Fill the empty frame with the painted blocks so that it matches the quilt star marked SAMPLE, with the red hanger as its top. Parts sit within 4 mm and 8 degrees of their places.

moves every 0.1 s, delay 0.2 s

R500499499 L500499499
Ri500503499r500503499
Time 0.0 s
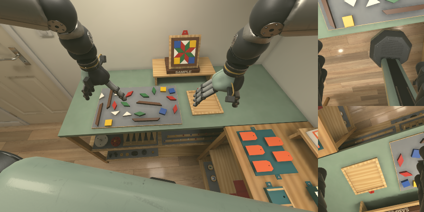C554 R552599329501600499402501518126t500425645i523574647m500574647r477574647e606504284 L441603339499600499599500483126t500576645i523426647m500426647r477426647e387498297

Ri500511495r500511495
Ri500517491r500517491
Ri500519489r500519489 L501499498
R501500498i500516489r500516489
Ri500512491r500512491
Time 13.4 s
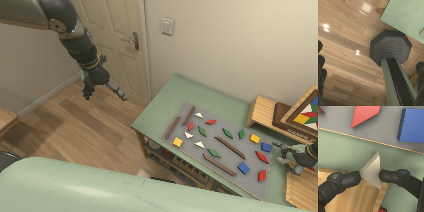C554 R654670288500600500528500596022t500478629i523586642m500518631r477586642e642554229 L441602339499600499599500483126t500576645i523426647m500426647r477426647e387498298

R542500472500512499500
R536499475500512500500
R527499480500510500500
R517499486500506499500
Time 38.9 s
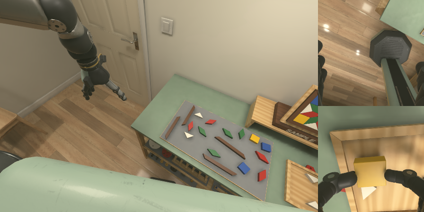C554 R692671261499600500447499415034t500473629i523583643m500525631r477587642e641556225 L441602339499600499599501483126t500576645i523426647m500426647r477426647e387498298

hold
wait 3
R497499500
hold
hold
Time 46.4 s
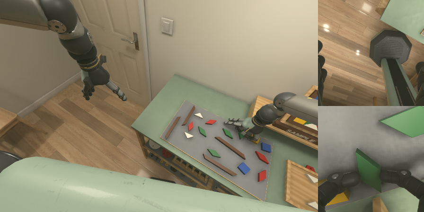C554 R617677328500600500439500579023t500478629i523599632m500518630r477596635e632564267 L441603339499600499599500483126t500576645i523426647m500426647r477426647e387498297

R500485499i500493505r500501499
R501485497500501500500t500503499i500493504
R503487492500502500500
R508489484500503500500i500495503
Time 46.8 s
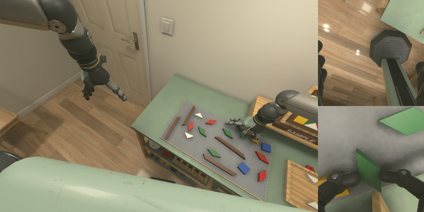C554 R617673328500600501439500579023t500478628i523592638m500518631r477589640e633563266 L441603339499600499599500483126t500576645i523426647m500426647r477426647e387498297

R514492474500505500500i500495503
R520496465500506500500
R527499458501506501500
R533501456501507501500
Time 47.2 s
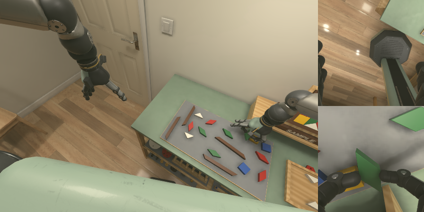C555 R621668322500600501443500582023t500478629i523585641m500518631r477587641e636560259 L441603339499600499599500483126t500576645i523426647m500426647r477426647e387499297

R536502457500507500500
R537501460500507500500
R539501462501507500500
R541501464501506500500
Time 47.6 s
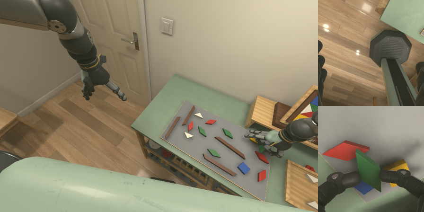C554 R634669304499600501451498587023t500478629i523583643m500518631r477587641e641558241 L441602339499600499599500483126t500576645i523426647m500426647r477426647e387499298

R542500465500506500500
R543500465500507500500
R543501466501507500500
R543501465501507500500
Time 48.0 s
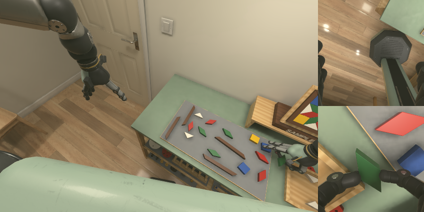C554 R652669288499600502460498592023t500478629i523583643m500518631r477587641e642555227 L441603339499600499599500483126t500576645i523426647m500426647r477426647e387499298

R543501465501507500500
R538500467500507500500
R533500470500506499500
R524500477501505499500
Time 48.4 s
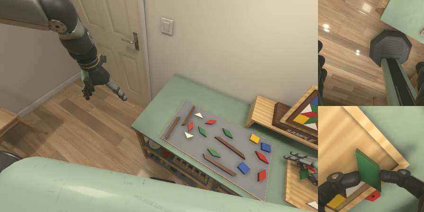C554 R670670274499600504470496595023t500478629i523583643m500518631r477587641e641553219 L441602339499600499599501483126t500576645i523426647m500426647r477426647e387499298

R514499485501504500500
R507499491500502500500
hold
hold
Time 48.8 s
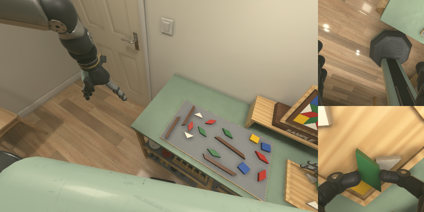C554 R682671264499600504478495597023t500478629i523583643m500518631r477587641e641553217 L441602339499600499599501483126t500576645i523426647m500426647r477426647e387499298

hold
R496503500500500499500
R494508500
R495509499500501499500
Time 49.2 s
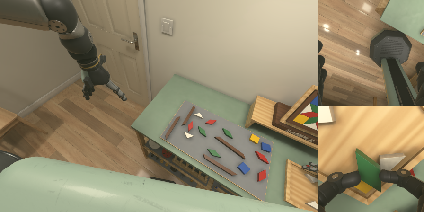C554 R683671263499600504478496597023t500478629i523583643m500518631r477587641e641553217 L441603339499600499599501483126t500576645i523426647m500426647r477426647e387499298

R498507499
R499506500
R500506500t500503499i500499500m500494497r500504497
R501504500
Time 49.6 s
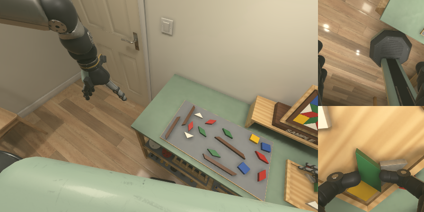C554 R681675263500600504479496598023t500478629i523583643m500518631r477587641e641554218 L441603339499600499599501483126t500576645i523426647m500426647r477426647e387499298

hold
R500499500
hold
hold
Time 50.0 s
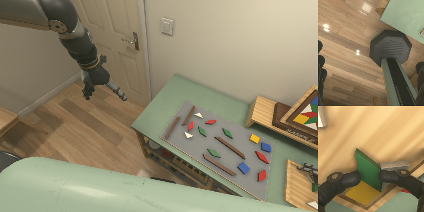C554 R682677264500600504479496598023t500477629i523582643m500518630r477587641e641555220 L441603339499600499599501483126t500576645i523426647m500426647r477426647e387499298

hold
R499500499t500502500m500497499r500502499
Rt500500499m500499500r500501500
Rt500499500m500501500
hold
Rt500498500m500502500r500499500
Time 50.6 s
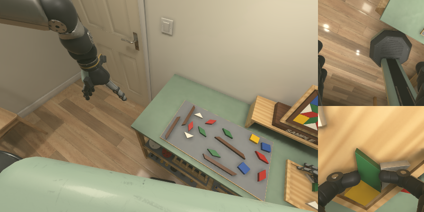C554 R682677264500600504479496598023t500477629i523582643m500518630r477587641e641555220 L441603339499600499599501483126t500576645i523426647m500426647r477426647e387499298

Rt500498500i500501499m500503500r500500501
R499494499t500496500m500506500r500499501
R498489500t500497500m500507501
R495486502t500498500i500508496m500505500r500506496
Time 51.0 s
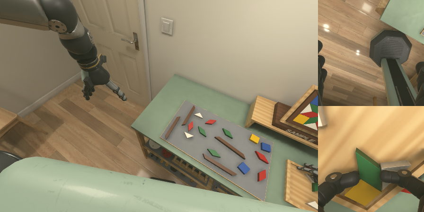C554 R682677264500600504479496598026t500476629i523582643m500519630r477587641e641555220 L441603339499600499599501483126t500576645i523426647m500426647r477426647e387499298

R490484506500501500500i500510494m500502500
R481485513500502500500i500514491r500511492
R473488519500503500500i500512491r500507495
R465491525500504500500t500501500i500510493r500505496
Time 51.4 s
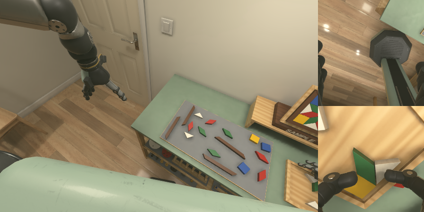C554 R679671266500600504480496598034t500473629i523590638m500525630r477592638e641553218 L441603339499600499599501483126t500576645i523426647m500426647r477426647e387499298

R458494529500505501500i500505496r500505496
R455497530499505501500i500503498r500506495
R455498530499504500500
R455499528500504500500
